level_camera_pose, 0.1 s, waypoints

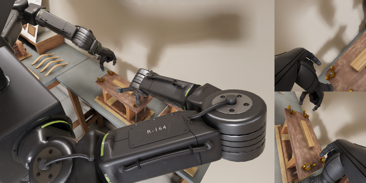R 23 564 481, -1 100 -3, 5 3 100, 37, tips 13 5 105, 12 73 106, 5 37 62, -8 34 55, -18 32 50. L -122 565 679, -2 100 -2, -73 -2 -68, 35, tips 14 -7 104, 12 -72 105, 5 -36 61, -8 -34 53, -18 -33 48. Base. Camera 761, 2 74 68, 100 -3 0
R506641370499600497505503600037t500500500i500500500m500500500r500500500l500500500 L470641420498600498427498432035t500500500i500500500m500500500r500500500l500500500 B500500500

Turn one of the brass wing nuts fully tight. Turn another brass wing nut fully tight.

R512631366492599486548516586038r500500499l500500499 L457631416494600494432492428036t498501500m499500501r500500502l500500502
